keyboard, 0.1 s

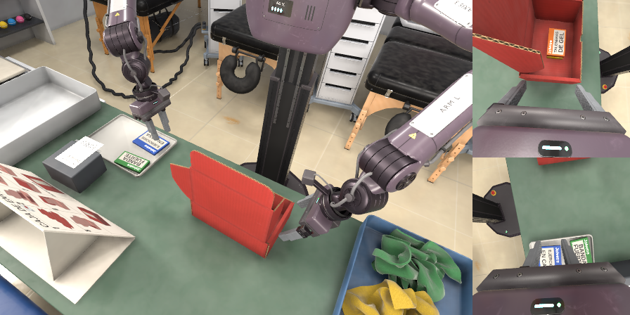R -198 622 691, 22 97 -14, -55 0 -83, 40. L 180 618 389, -43 86 26, 52 0 85, 100. Base. Camera 1508, 4 72 69, 100 -6 0

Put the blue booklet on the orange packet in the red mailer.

R> a13 f7 w13
